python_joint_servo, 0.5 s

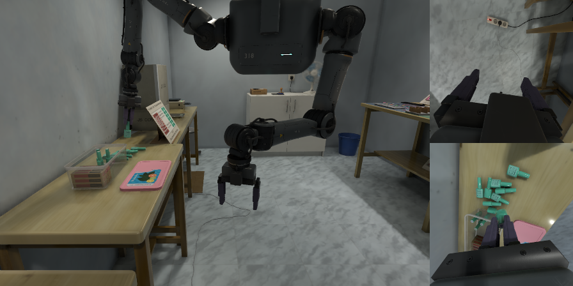R joints -18 132 -76 123 13 -1 56, 117 -628 180, 11 -14 -98, -70 69 -18, 14. L joints 8 -6 -39 86 -1 -96 40, 390 -38 14, 0 0 -100, 0 -100 0, 94. Torso joints 440. Base. Camera 1043 107 408, -91 -30 -29, -31 95 -1
right.servo_j([-0.323, 2.311, -1.331, 2.140, 0.230, -0.025, 0.969])
right.gripper.move(0.014)
left.servo_j([0.133, -0.107, -0.672, 1.508, -0.010, -1.679, 0.690])
left.gripper.move(0.094)
torso.move(0.440)
base.move(0.000, 0.000, 0.000)

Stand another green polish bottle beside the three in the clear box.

right.servo_j([-0.536, 2.392, -1.151, 2.054, 0.248, 0.067, 0.195])
right.gripper.move(0.013)
left.servo_j([0.133, -0.108, -0.671, 1.511, -0.010, -1.682, 0.689])
torso.move(0.439)
